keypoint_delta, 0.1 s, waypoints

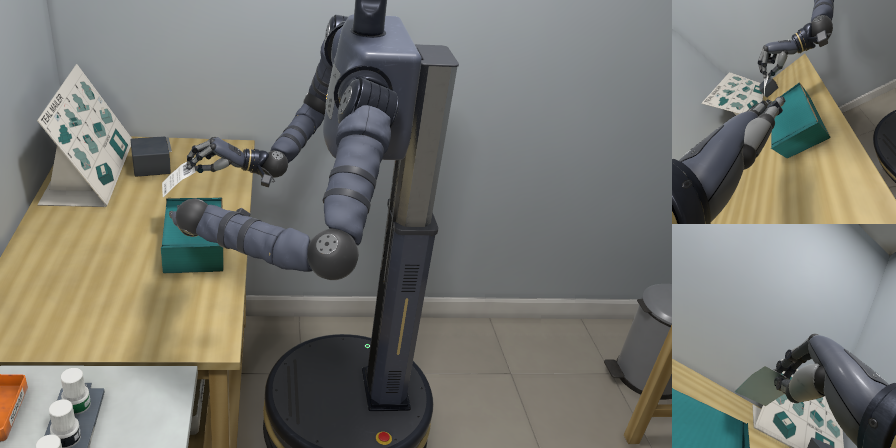R -320 890 1618, -89 44 -16, -43 -90 -7, 0, tips 15 39 123, 24 50 124, 6 51 124, -10 43 56, -22 42 51. L -255 931 1321, -6 97 22, 24 22 -94, 29, tips 56 -104 75, 27 -143 97, 4 -153 102, -17 -145 97, -39 -121 88. Base. Camera 1880, 4 54 84, 100 -7 0

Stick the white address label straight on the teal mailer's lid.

R511498476503503497503504497t502511496i497494497m500494497r500500500l500500500 L499499500501502496499500505t500500500i500501500m500500500r500501501l499498497 B500500500
